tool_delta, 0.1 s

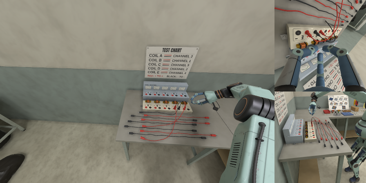R 447 541 499, -68 69 25, -66 -73 21, 15, tips 0 -15 146, 13 8 146, -14 8 147. Base. Camera 691, 0 66 75, 100 0 0

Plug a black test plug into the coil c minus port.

R523527517512490527499i501500501m500500500 B500500500
